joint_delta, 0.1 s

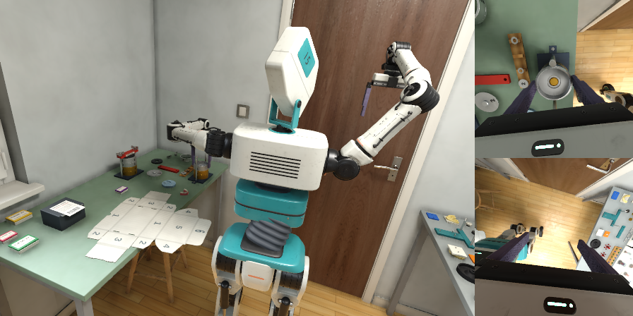R joints 1 146 20 74 -35 115 -172, 330 -385 1358, 0 0 -100, 0 -100 0, 128. L joints 76 60 -80 68 85 -85 8, 520 477 890, 0 0 -100, 0 -100 0, 93. Torso joints 391. Base. Camera -908 -50 1566, 91 19 -38, 24 -97 9

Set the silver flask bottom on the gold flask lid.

L500500500500500500500511
